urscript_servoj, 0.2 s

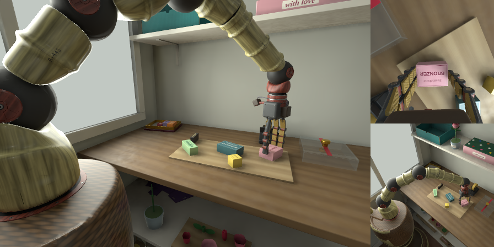R joints 59 40 20 65 0 54 79, 400 -627 49, 0 -1 -100, -67 74 0, 74. Torso joints 156. Base. Camera -268 -357 330, 96 10 -27, 9 -100 -2
servoj([1.0368, 0.6976, 0.3556, 1.1268, -0.0066, 0.9511, 1.3734])
rq_move(113)
set_torso([0.156])
set_base([0.000, 0.000, 0.0000])

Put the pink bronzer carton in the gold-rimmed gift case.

servoj([1.0364, 0.6911, 0.3520, 1.1278, -0.0066, 0.9604, 1.3737])
rq_move(117)
